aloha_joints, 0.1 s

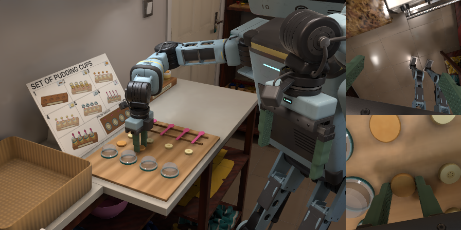R joints 91 56 -84 103 78 -84 107, 471 -309 889, -1 -1 -100, -86 -51 1, 36. L joints -15 140 40 80 129 -92 22, 507 362 1224, 0 0 -100, 0 -100 0, 110. Torso joints 462. Base. Camera 970 736 1560, -47 -77 -43, -86 51 2
[-0.263, 2.437, 0.701, 1.392, 2.254, -1.597, 0.379, 1.00, 1.593, 0.975, -1.462, 1.799, 1.364, -1.475, 1.859, 0.33, 0.462, 0.000, 0.000, 0.000]

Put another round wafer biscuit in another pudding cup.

[-0.262, 2.437, 0.701, 1.394, 2.254, -1.597, 0.380, 1.00, 1.619, 1.023, -1.437, 1.840, 1.396, -1.513, 1.847, 0.28, 0.462, 0.000, 0.000, 0.000]
